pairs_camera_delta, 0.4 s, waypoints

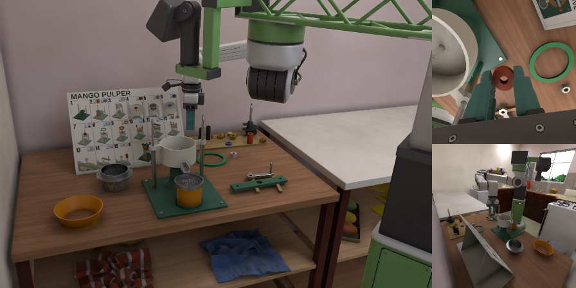R -90 -68 1434, -4 92 40, -2 -40 92, 26. Base. Camera 703, 4 -92 -40

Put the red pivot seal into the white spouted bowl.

position x=-30 y=+30 z=-82 rotation rx=-0.3 ry=+0.0 rz=+0.0 grip=-26 | base forward=+0 left=+0 turn_left=+0.0
